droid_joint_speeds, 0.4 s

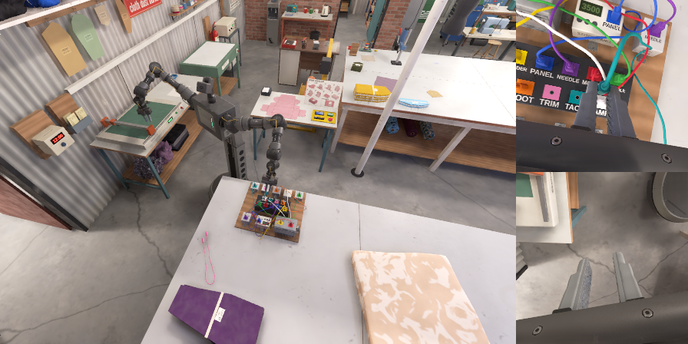R joints -25 132 11 109 -57 29 -94, 437 -501 1173, 1 1 -100, -71 71 0, 27. L joints 57 125 -89 103 -30 8 108, 206 770 1072, 45 19 -87, 50 -86 7, 12. Torso joints 836. Base. Camera 925 1417 2391, -46 -47 -75, -71 70 -1

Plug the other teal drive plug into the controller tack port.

[-0.01, 0.00, 0.00, -0.01, 0.00, 0.00, 0.00, 0.76, 0.36, -0.04, -0.74, -0.06, 0.54, -0.26, -0.34, 1.00, 0.000, 0.000, 0.000, 0.000]
